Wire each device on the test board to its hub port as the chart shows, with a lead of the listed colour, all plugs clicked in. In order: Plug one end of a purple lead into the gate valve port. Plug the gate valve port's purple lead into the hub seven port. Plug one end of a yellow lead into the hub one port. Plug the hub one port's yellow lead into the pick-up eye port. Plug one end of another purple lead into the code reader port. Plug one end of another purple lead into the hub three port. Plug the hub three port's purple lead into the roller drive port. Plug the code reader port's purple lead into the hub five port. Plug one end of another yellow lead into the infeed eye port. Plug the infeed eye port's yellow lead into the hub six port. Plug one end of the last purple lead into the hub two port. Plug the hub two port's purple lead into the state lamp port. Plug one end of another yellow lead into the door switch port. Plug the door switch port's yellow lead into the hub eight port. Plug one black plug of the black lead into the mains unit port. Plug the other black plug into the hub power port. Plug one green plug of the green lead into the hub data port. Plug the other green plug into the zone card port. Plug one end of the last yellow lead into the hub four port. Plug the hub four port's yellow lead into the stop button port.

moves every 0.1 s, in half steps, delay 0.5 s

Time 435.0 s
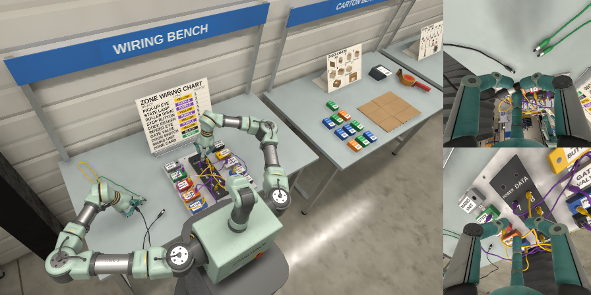C551 R497790469488599490586505449033t500475646i521512646m479512646e573743473 L426802401540588525420521556013t500514631i513493631m487492631e394746316

R394460371500440558500 L527484508463428457500t500498499
R394460371503442559500e418558480 L519488505473452470500
R394462371508444562500 L512492504484474483500
R396466374511448563500
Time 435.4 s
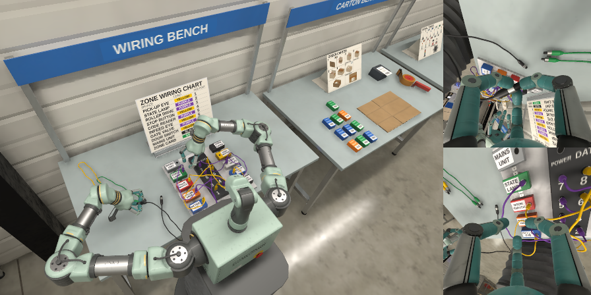C551 R482785451472594479594523476033t500475646i521512646m479513647e567746473 L431800402548583530413549504013t500514631i513493631m487492631e394748315

R402482385513452562500
R412498402512460556500 L504498498500498500500
R436510429509470544500
R458514457506482530500 Li485502490
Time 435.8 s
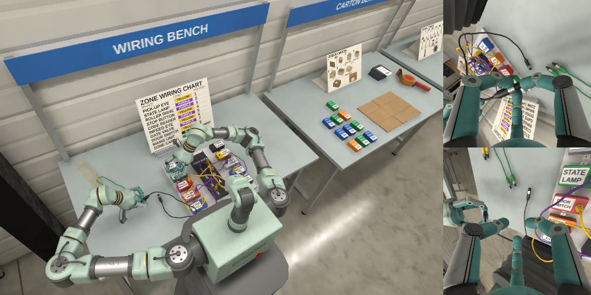C551 R463778429452581466584554509033t500475646i521512646m479513647e553755470 L435797404554577534434564461013t500514631i513493631m487493631e394749314

Lm516503489
R494504492501496508500
Lm515503490
hold
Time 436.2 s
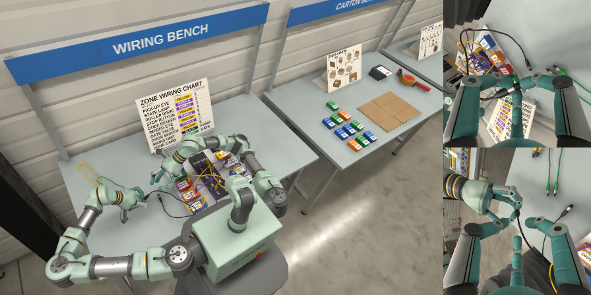C551 R448776412439567458560574530033t500475646i521512646m479513647e542764465 L435798404554577534435564459013t500514631i513493631m487493631e394749314

hold
hold
hold
L504496498
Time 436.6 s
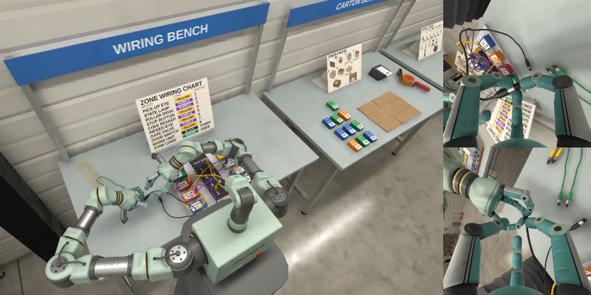C551 R445777410436563457553578534033t500475646i521512646m479513647e541767464 L436798404554577534435564459013t500514631i513492631m487492631e394749314

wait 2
R501502497
R498506496
R492520490501502502500
R486534486503504501500 Lt500499499i484502490
R482546484
R482550484503504501500
R486546486501504502500 Lt500498500
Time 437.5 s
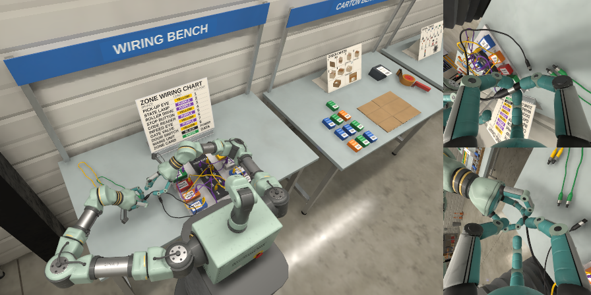C551 R445778410436563456553578534033t500475646i521512646m479513647e541768464 L436797404554577534435564459013t500514631i513492631m487492631e394749314

R489540489 L504496500
R495530493
R498522494
Lm515502490
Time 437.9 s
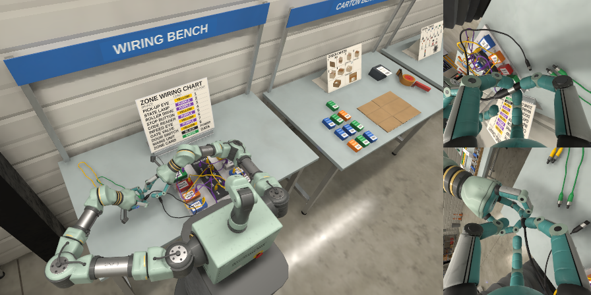C551 R442783408435563458553578534033t500475646i521512646m479513647e539771462 L436797404554577534435564459014t500514630i513492631m487492631e394749314

hold
hold
Rt500504500i497498500m503498500
Ri496498500m504497500
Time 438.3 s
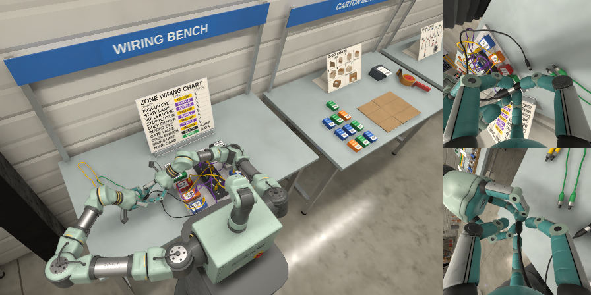C551 R440790407434563459553578533033t500475646i521512646m479513647e539775461 L436797404554577534435564459013t500514631i513492631m487492631e394749314

R504498498t500504500i496498500m504497500 Lt500498499
Rt500504500i496498500m504497500
Rt500504500i496498500m504497500
Rt500504500i496498500m505498500
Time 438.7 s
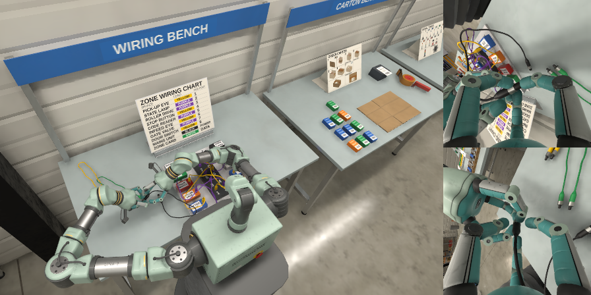C551 R440791407434563459553578533033t500475646i521512646m479513647e539776460 L436797404554577534435564459013t500514631i513492631m487492631e394749314

Rt500504500i496498500m505498500
Rt500504500i496498500m505498500
Rt500505500i496497500m505497500
Rt500499500i496497500m505497500
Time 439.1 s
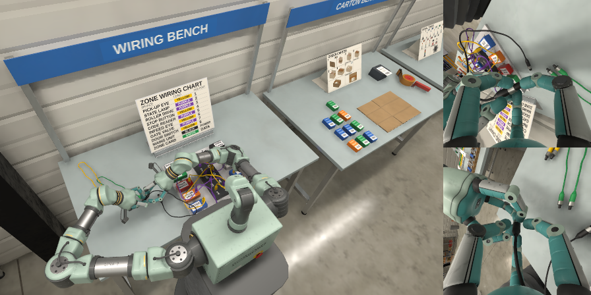C551 R440791407434563459553578533022t500481646i517510646m483509647e539776460 L436797404554577534435564459013t500514631i513492631m487492631e394749314

Rt500503499i496498498m504497498
Rt500511495i487493493m513492492 Li485502491
R502498499t500518491i480489487m520488486
Rt500519490i478487485m522487484
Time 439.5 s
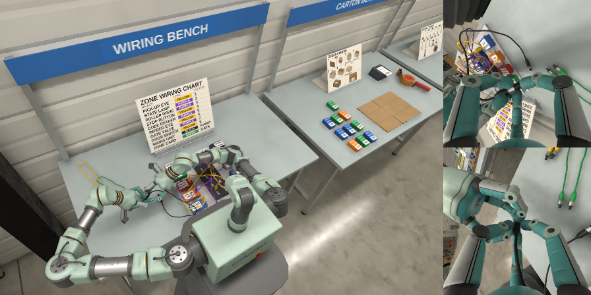C551 R440791407434563459553578533013t500485647i513508647m488507647e539776460 L436797404554577534435564459013t500514631i513492631m487492631e394749314

hold
hold
hold
hold
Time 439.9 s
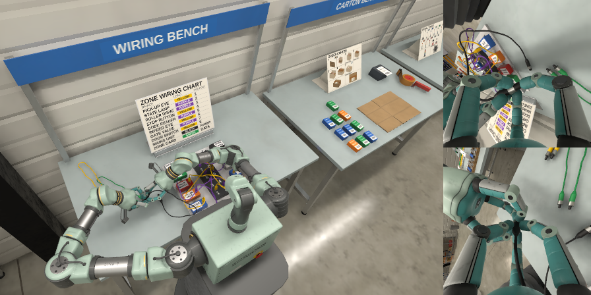C551 R440791407434563459553578533010t500485647i511506647m490506647e539776460 L436797404554577534435564459013t500514631i513492631m487492631e394749314

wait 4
Lt500499500i492502496m508502496
Lt500501500i499500500m501500500
Lt500502500i501499500m499499500
Lt500503500i502499500m498498500
L504498498t500504500i503498500m497498500
Lt500506500i505497500m495497500
Lt500505501m495497501
Li503498501m497498501
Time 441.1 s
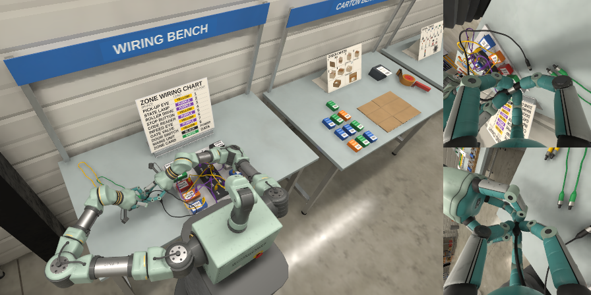C551 R440791407434563459553578533008t500487647i510506646m491506647e539776460 L436797404554577534435564459015t500515631i514492632m486492632e394749314

Lt500502501
Li501500501
hold
hold
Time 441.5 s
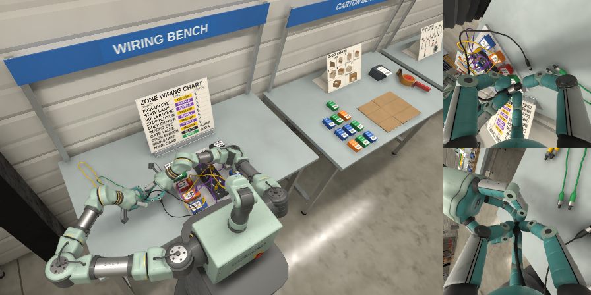C551 R440791407434563459553578533008t500487647i510506646m491506647e539776460 L436797404554577534435564459026t500521631i518489631m481489632e394749314

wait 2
L498496496
R504496500 L492494492
R508492503 L485492491502504504500
R516486508499502498500 L482492492505512511500e498488501
R526480526494510490500 L492496508510528524500e499484529
R536476550486522476500e515486511 L515504531517550541500e496478569
R541478578476540458500e520456522 L539514557520572554500e497474612
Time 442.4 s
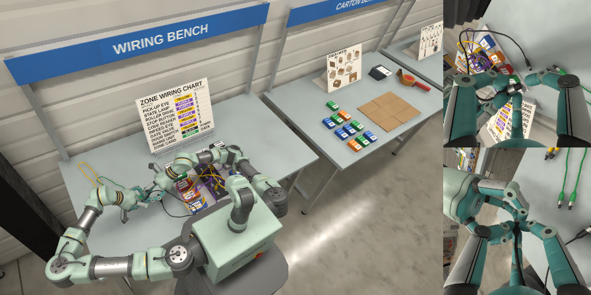C551 R440791407434563459553578533008t500487647i510506646m491506647e539776460 L435797404554577534435564459030t500523632i520489633m480489632e394749313

R541484600468558439500 L557522576522588564500
R541488615465574430500 L565524583521598567500
R540490622464586424500 L569528584516604565500
R537490625468594427500 L569538578511608563500
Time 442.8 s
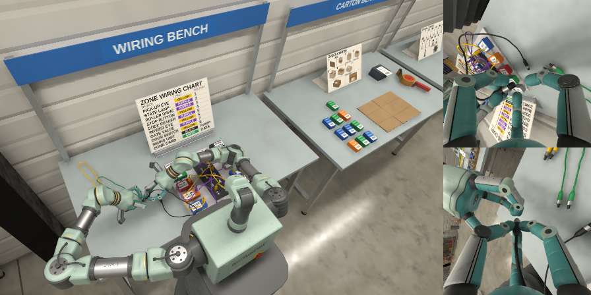C551 R441790408434563459555577532008t500487647i510506646m491506647e540775461 L433797403553578533431562463030t500523632i520489633m480489632e394748313

R531490632475602428500 L573552565503614559500
R526490630479604433500 L571566557500618558500m505488501
R533494621483606433500i473485482m518486487 L555576555497614555500m501492501e578472662
R537494625489610437500 L540570544492600544500m500498501
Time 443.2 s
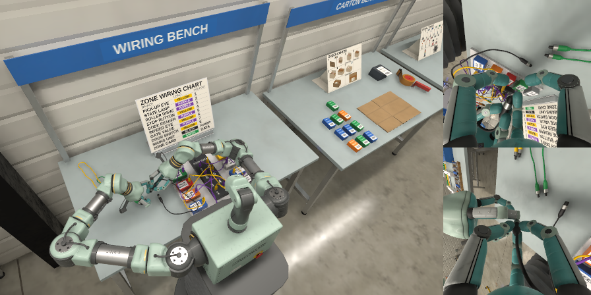C551 R447788421443574465578562505008t500487646i510506646m491506646e543768465 L438800413539589523408539503030t500523632i520489633m478491632e394744332

R537494625497612441500 L528554532492578534500m499501500
R537494621501610445500 L518536518493550520500m499502500
R535494615508608451500 L510518509496526512500
R531494600511594459500t500513492i474486483m518488487
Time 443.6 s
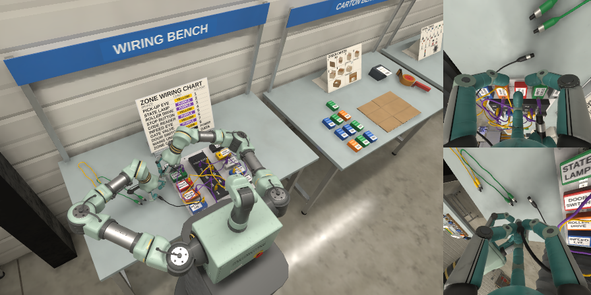C551 R454788443463590478583522449007t500492644i515509649m493507646e542752467 L448809425517598508422508561029t500523632i520489633m481489632e403738364

R524494574511574469500 L502500499
R516496550509548481500
hold
R506498510
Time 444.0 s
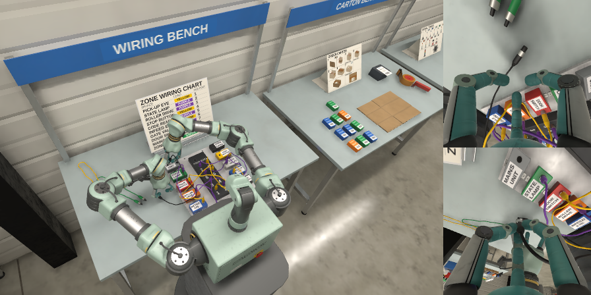C551 R460788463484598491543498410007t500492644i514510649m492507646e537742464 L452818430501600501452500588030t500523632i520489633m480488632e411736377

hold
R504496498m518489488
hold
hold
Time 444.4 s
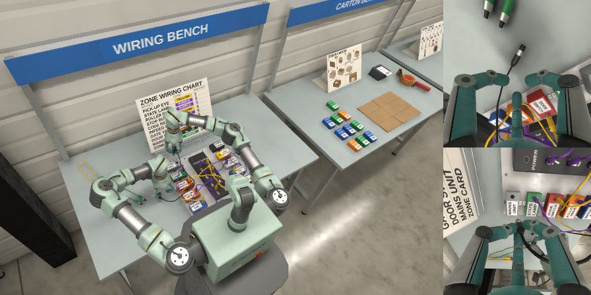C551 R463787475498600499505499400007t500493643i514510649m492507646e533737462 L452819430499600500454500589030t500523632i520489633m480488632e412736377

hold
hold
hold
R503498497
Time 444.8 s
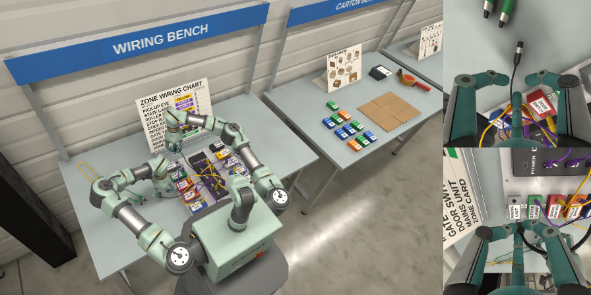C551 R463787476499600500503500400007t500493643i514510649m492507646e533737461 L452819430499600500454500589030t500523632i520489633m480488632e412736377

hold
hold
hold
hold
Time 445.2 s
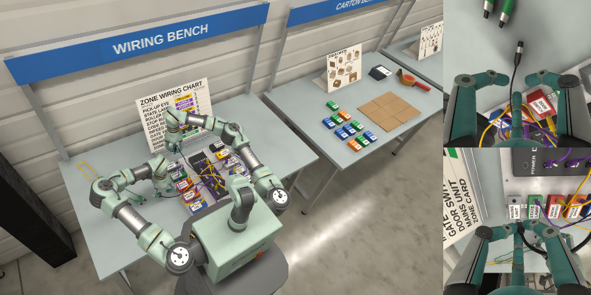C551 R463787476499600500503500400007t500493643i514510649m492508646e533737462 L452819430499600500454500589030t500523632i520489633m480488632e412736377

hold
L500498500500494500500
L495498504500482500500
L488498512500454500500
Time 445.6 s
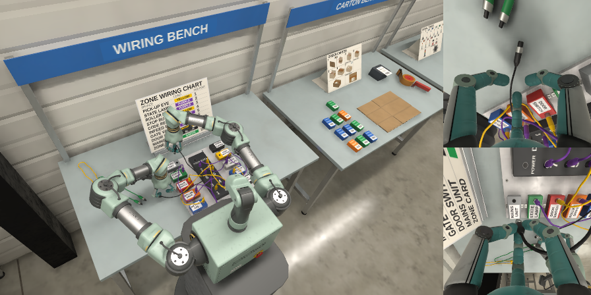C551 R463787476499600500503500400007t500493643i514510649m492508646e533737462 L452819430499600500454500589030t500523632i520489633m480488632e412736377

L478498520500426500500
Rt501513492i473486482m518490488 L469498526500400500500
L464498528500386500500
L468496526500398500500
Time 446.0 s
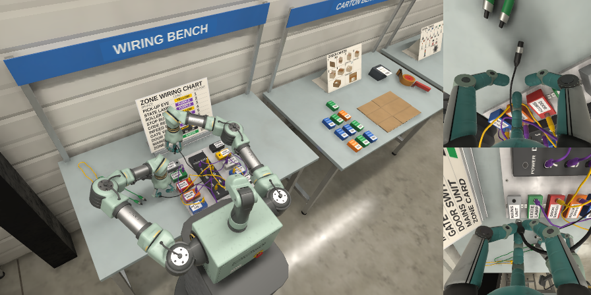C551 R463787476499600500503500400007t500493643i514510649m492508646e533737462 L452819430500600500452500588030t500523632i520489633m480488632e412736377

L474498520500418500500
L486498512500450500500
hold
L498496501501490502500
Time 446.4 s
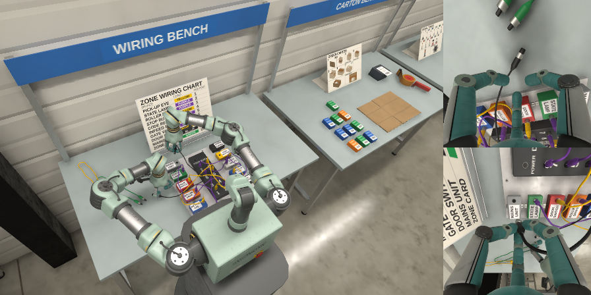C551 R463787476499600500503500400007t500493643i514510649m492508646e533737462 L448819434500600500419500559030t500523632i520489633m480488632e412739377

hold
hold
hold
L502498499500500500500
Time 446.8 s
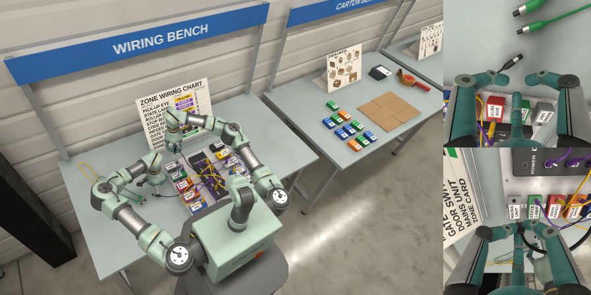C551 R463788476499600500503500400007t500493643i514511649m492508646e533737462 L444819437500600500404500527030t500523632i520489633m480488632e411741377

Rt501513492m517490489
hold
hold
L500500496
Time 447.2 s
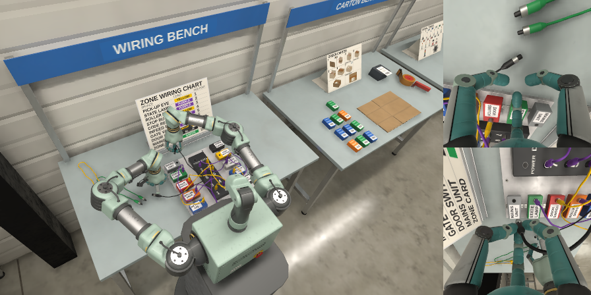C551 R463787476499600500503500400007t500493643i514511649m492508646e533737462 L444819437499600500403500525030t500523632i520489633m480488632e411740377

L497506493
Rt501513492 L487520484499500498500
Rt501513492 L477534475498500496500
Rt501513492m518491489 L471548473
Rt501513492 L475556476500498496500
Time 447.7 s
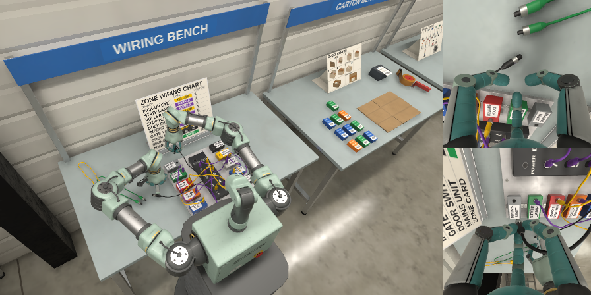C551 R463787476499600500503500400007t500493643i514511649m492508647e533737462 L444819437500600500403500525030t500523632i520489633m480488632e411741377

Rt501513492 L485556485500498496500
Rt501513492 L494552490
Rt501513492 L500540496
Rt501513492 L503530497
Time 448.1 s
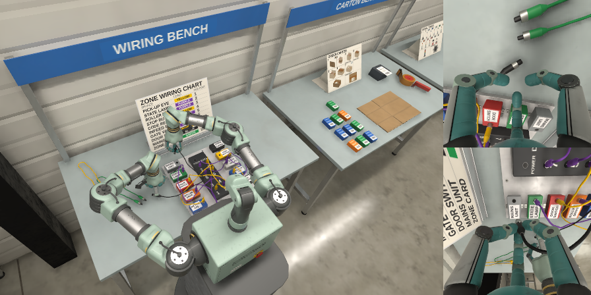C551 R464787476499600500503500400007t500493643i514511649m492508647e533737462 L442822435501600499403501525030t500523632i520489633m480488632e410742376

Rt501513492m517491489
Rt501513492
Rt501513492
Rt501513492 Lt500496500i496502500m503502500
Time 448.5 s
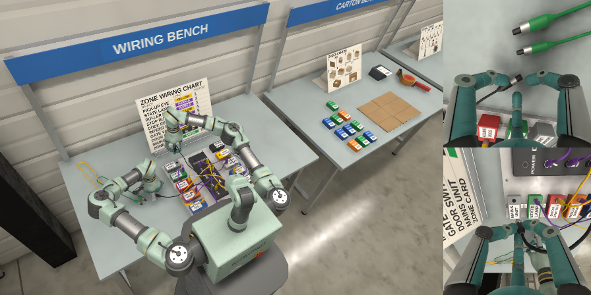C551 R463787476499600500503500400008t500493643i514511649m492508647e533737462 L439831432503600499403503524030t500523632i520489633m480488632e408748373

Rt502513492 Lt500495500m504503500
Rt502513492 L502498499i496502500
Rt502513492m517491490 Lt500496500i496502500m504502500
Rt502513492 Lt500500499i498501499m502501499
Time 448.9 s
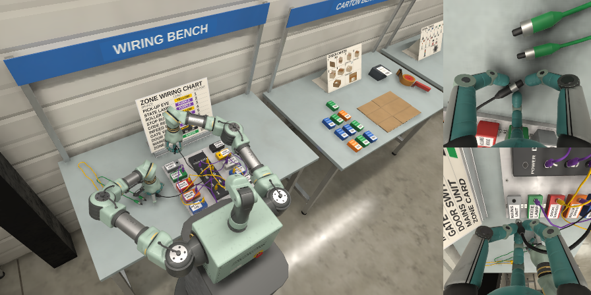C551 R463787476499600500503500400008t500493643i514511649m492508647e533737462 L439834432503600499403503524030t500523632i520489633m480488632e408751373

Rt502513492 Lt500496497i493504496m507504496
Rt502513492 Lt500493495i489506492m511506492
Rt502513492 Lt500491494i487508490m513507490
Rt502513492 Lt500492496i488506492m512506492
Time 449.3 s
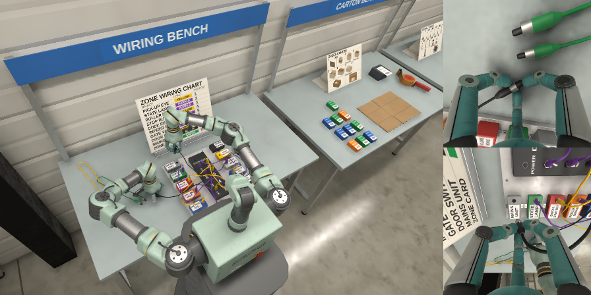C551 R463787476499600500503500400008t500493643i514511649m492508647e533737462 L439834432503600499403503524020t500518633i516491633m484491633e408751373

Rt502513492
Rt502513492 Lt500494497i489505493m511505493
Rt502513492 Lt500495498i490504494m510505494
Rt502513492 Lt500496498i491504494m509504494
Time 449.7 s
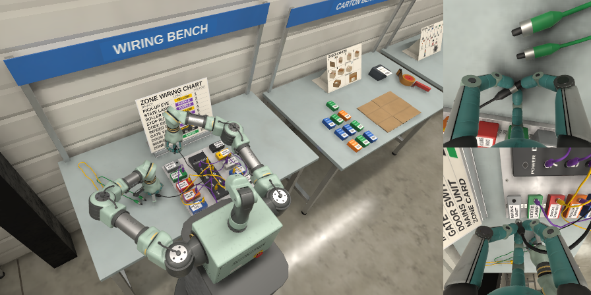C551 R463787476499600500503500400008t500493643i514511649m492508647e533737462 L439834432503600499403503524014t500515630i513493631m487493631e408751373

Rt502513492 L504494498t500497498i492503495m508504495
Rt502513492 L504488498t500498499i493503496m507503496
Rt502513492i473486483 L504472498i494502496m506502496
Rt502513492 L502456499t500497498i492503495m508503495
